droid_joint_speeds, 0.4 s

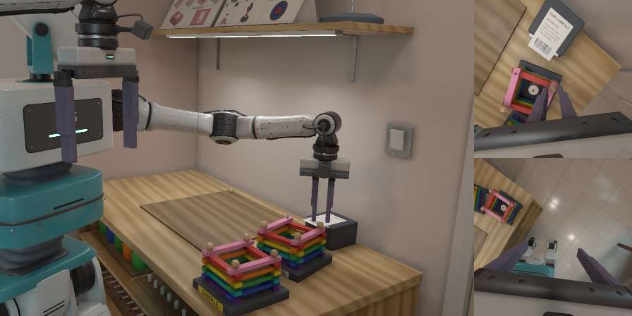R joints 137 31 -99 101 -47 98 -110, 356 -110 406, 0 0 -100, 0 -100 0, 128. L joints 73 49 -56 53 -112 99 106, 555 493 136, 0 0 -100, 95 31 0, 25. Torso joints 385. Base. Camera 925 -667 572, -47 85 -23, 87 49 3

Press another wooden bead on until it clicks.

[0.00, 0.00, 0.00, 0.00, 0.00, 0.00, 0.00, 0.00, -0.06, 0.00, 0.00, -0.01, 0.00, -0.07, 0.00, 0.80, 0.000, 0.000, 0.000, 0.000]
